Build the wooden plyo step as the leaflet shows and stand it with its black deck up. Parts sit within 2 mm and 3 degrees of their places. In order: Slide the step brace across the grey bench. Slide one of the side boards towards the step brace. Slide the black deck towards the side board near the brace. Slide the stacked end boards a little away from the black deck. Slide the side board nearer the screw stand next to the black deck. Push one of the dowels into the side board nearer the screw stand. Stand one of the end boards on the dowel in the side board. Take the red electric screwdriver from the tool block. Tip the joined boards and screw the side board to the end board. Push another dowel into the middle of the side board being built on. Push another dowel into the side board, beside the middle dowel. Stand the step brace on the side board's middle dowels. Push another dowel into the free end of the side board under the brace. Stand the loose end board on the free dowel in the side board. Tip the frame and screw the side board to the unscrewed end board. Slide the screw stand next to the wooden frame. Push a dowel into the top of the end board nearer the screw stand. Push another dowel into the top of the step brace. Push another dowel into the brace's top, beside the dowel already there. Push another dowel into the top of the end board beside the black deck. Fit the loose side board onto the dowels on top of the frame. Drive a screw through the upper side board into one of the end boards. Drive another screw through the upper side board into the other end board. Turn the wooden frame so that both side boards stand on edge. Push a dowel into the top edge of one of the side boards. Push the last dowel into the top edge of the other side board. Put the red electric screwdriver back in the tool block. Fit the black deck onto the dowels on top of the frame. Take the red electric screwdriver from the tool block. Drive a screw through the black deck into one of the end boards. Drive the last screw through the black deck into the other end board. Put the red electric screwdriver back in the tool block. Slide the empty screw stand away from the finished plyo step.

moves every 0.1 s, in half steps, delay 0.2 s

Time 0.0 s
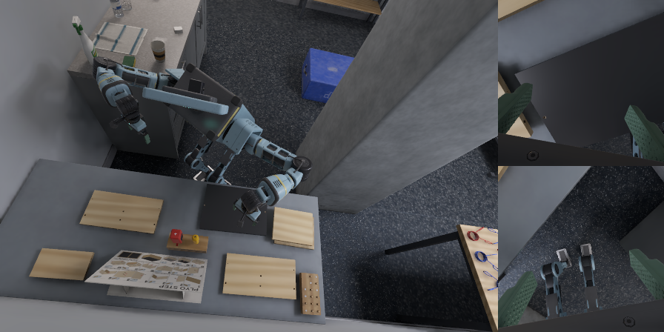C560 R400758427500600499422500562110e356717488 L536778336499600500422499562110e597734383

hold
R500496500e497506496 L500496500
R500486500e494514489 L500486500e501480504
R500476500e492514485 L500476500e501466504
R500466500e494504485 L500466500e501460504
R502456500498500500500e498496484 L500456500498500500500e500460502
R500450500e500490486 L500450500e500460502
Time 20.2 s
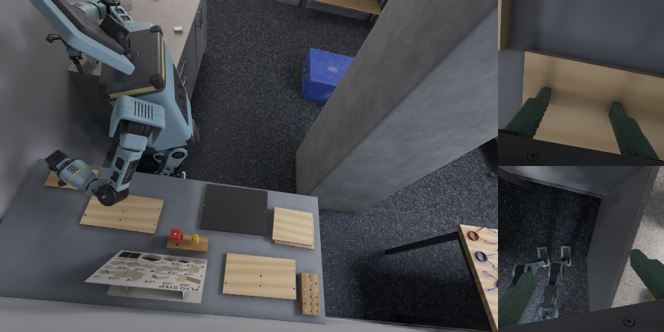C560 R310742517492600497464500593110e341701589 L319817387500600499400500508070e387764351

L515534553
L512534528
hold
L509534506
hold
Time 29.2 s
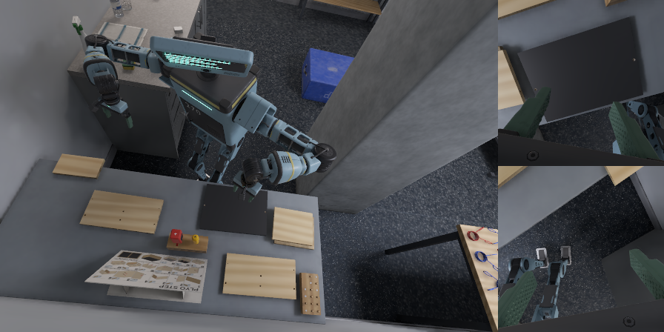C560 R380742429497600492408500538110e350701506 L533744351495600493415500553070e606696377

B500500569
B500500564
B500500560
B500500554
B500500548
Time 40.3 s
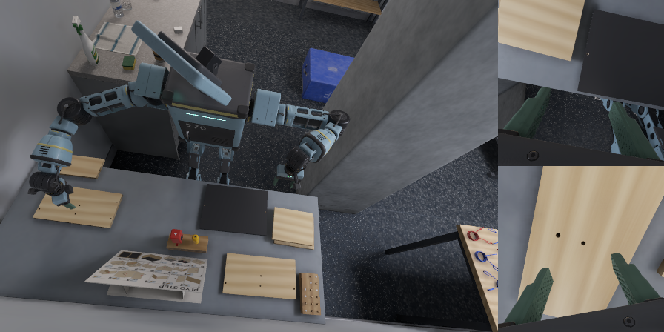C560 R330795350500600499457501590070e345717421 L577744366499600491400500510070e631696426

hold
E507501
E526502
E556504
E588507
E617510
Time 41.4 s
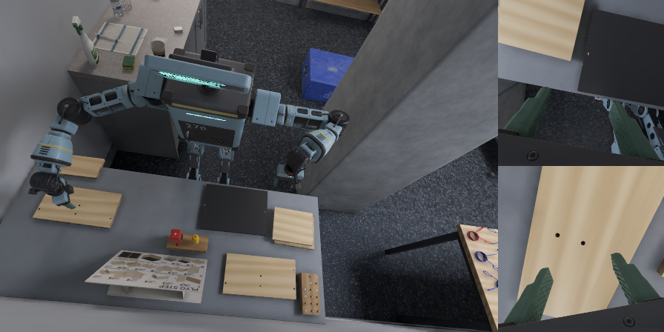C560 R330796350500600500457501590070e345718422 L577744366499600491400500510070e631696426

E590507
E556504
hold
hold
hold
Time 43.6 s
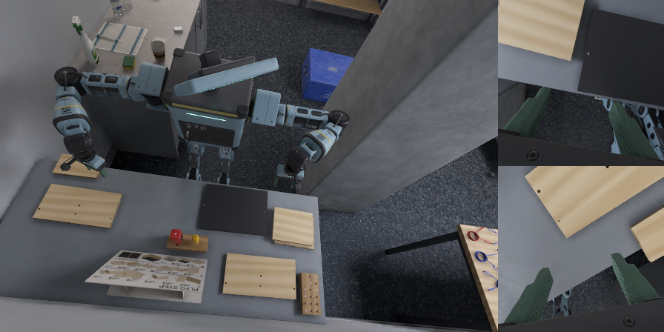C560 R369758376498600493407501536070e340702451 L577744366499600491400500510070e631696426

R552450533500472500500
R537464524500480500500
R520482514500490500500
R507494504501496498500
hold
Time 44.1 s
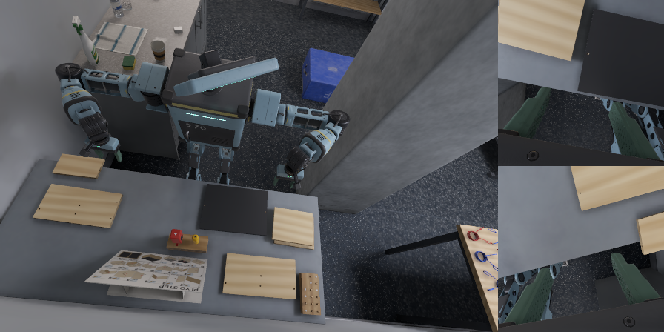C560 R382745385498600491401499511070e340700452 L577744366499600491400500510070e631696426

hold
hold
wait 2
R501500498
hold
hold
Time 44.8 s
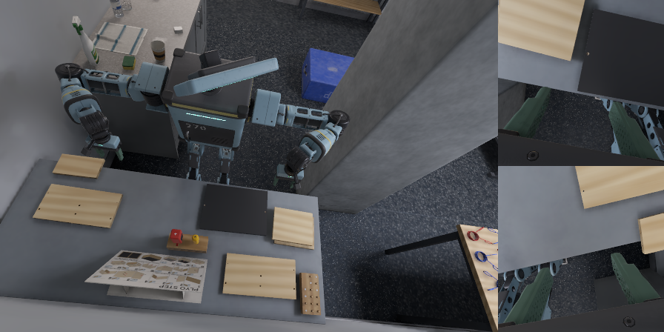C560 R383745385499600491400500510070e340700452 L577744366499600491400500510070e631696426

hold
L501516498500512500520
L501534494501526498500
L504550489502538497500
L504562486504546498500
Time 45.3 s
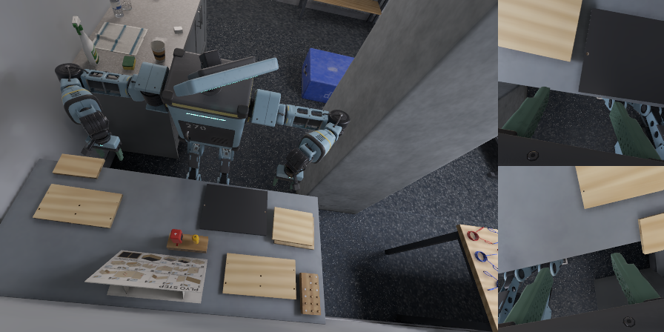C560 R383745385499600491400500510070e340700452 L577748365499600492402500519087e631696425

L505568487504550498500
L505570487502552497500
L505570487501554498500
L505570487501554498500
L504570486502554497500
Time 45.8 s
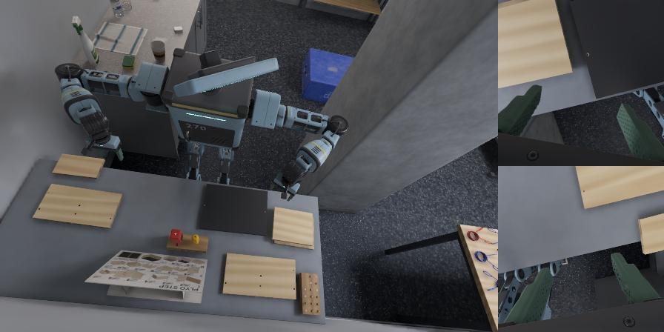C560 R383745385499600491400500510070e340701452 L578767361497600495422501563090e631702421

L504570486502554497500
L505570487502552497500
L506570485502552497500
L505570487502554497500
L504570486502554497500
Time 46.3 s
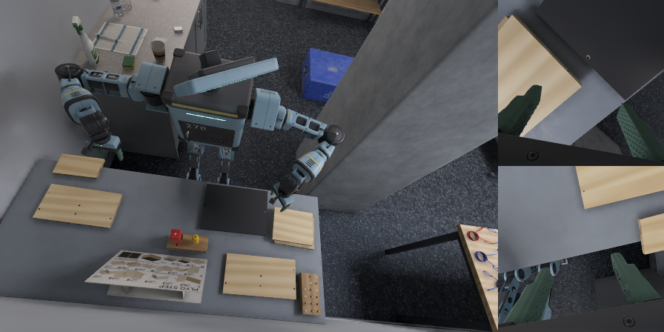C560 R383745385499600491400500510070e340700452 L579784358498600498458501591090e629710417

L504572486502550497500
L504574489502544497500
L504562493501530498500
L502544497500514500500
L501522498
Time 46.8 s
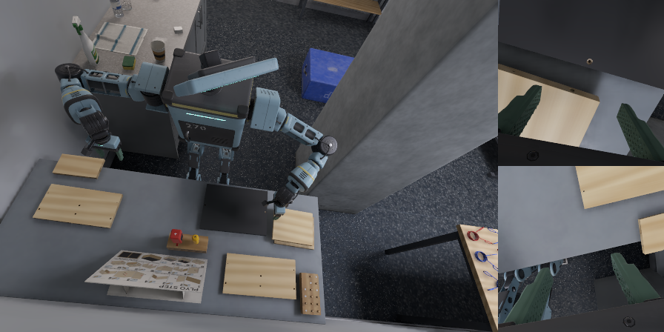C560 R383745385499600492400500510070e340701452 L580806354500600500504500600090e625724411

L500506500
L500500500500500500500
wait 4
L500498500
L500496500
hold
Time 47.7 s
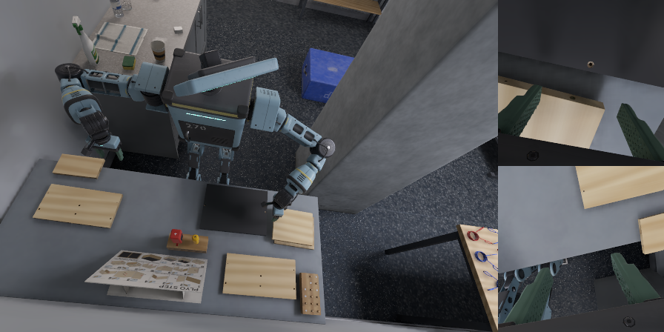C560 R383745385499600492400500510070e340700452 L580809354500600500506500600090e625725411

hold
hold
L493516503
L489534507
L486542508
L487540506e491518492
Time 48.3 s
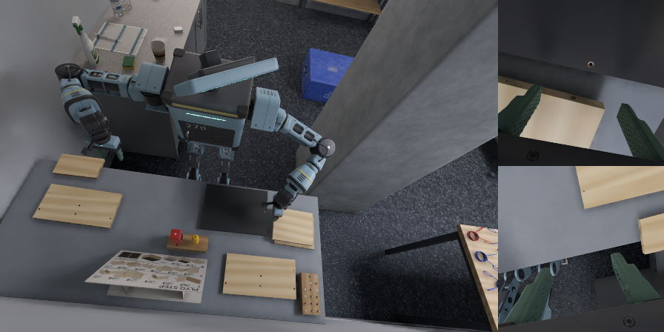C560 R383745385499600491400500510070e340701452 L580811355500600500506500600090e624727410

L492536505
L496528502
R500500500 L499516502
hold
hold
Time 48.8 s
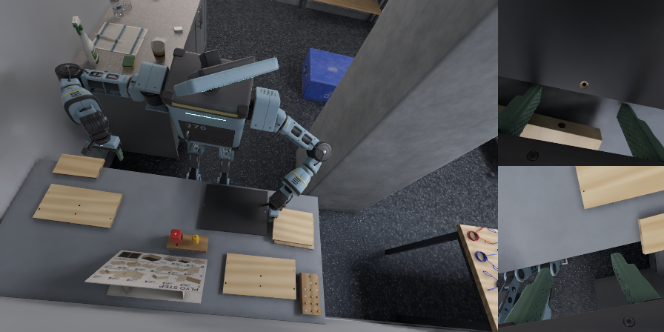C560 R383745385499600492400500510070e340700452 L577820356500600500506500600090e622731409

hold
L483500501
L467502501
L452502502
L435502503
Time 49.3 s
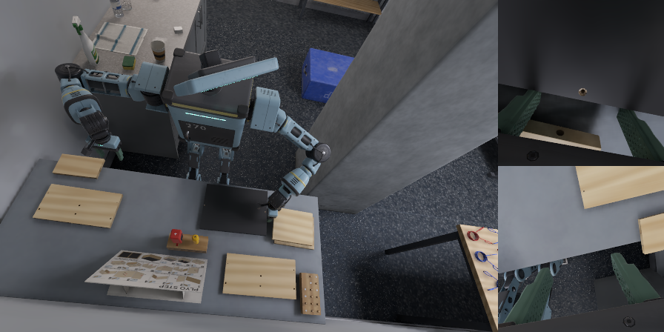C560 R383744385499600491400500510070e340700452 L575820356500600500506500600090e622732409

L424500506
L421498504
L421500504
L421500504
L420500506
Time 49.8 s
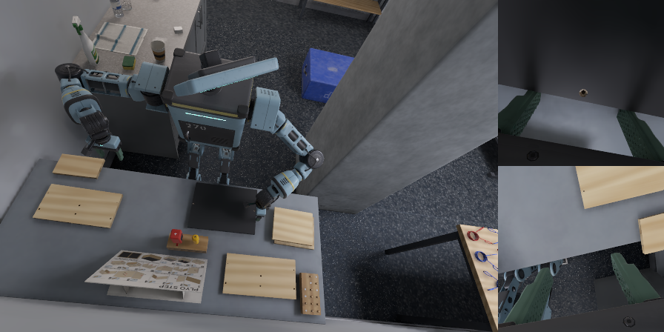C560 R383744385499600492400500510070e340700452 L556821357500600500506500600090e614742402

L420500506
L421500504
L421500504
L418500505499500502500
L421500504
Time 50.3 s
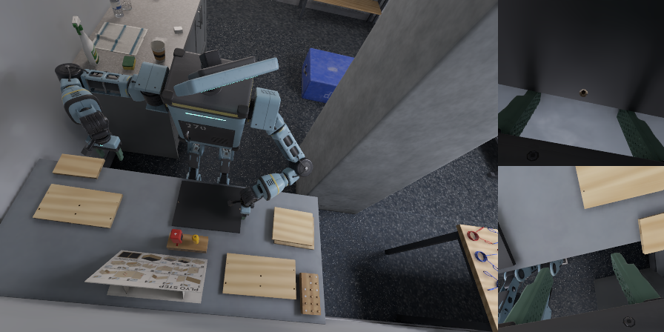C560 R383744385499600492400500510070e340700452 L538821358501600500506500600090e605751397

L421500504e445526472
L422500505
L422502505
L421500504
L420502506
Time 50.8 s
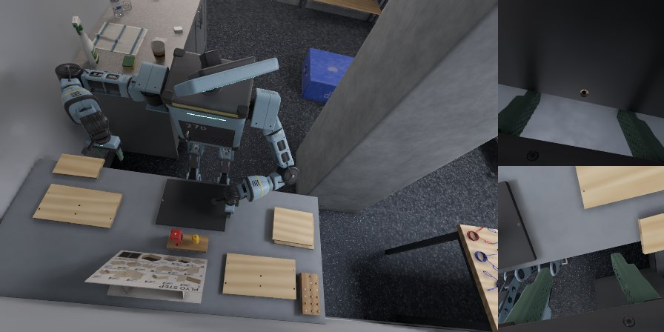C560 R383744385499600492400500510070e340700452 L518820360501600500506500600090e590759390

L420502506
L422500505
L421500504499502502500
L422500505
L424498503
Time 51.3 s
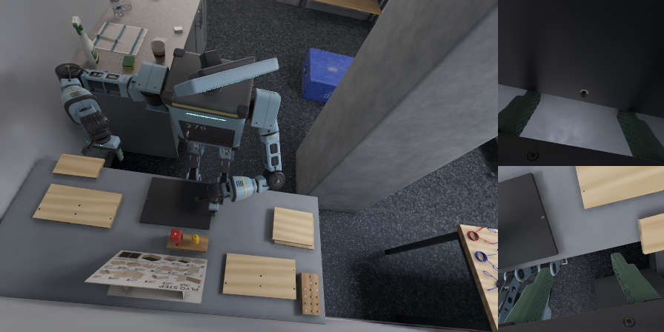C560 R383744385499600492400500510070e340700452 L495821361501600500506500600090e568765384

L428500504
L437500504
L447502503
L454500503
L471500501
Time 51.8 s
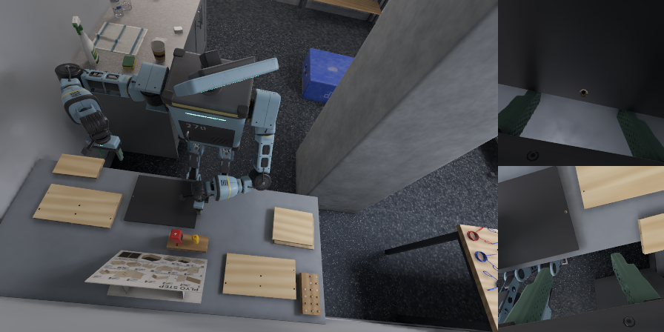C560 R383744385499600491400500510070e340700452 L479821362500600500506500600090e554767382

hold
hold
L500500500
E498501
E484502
E456506
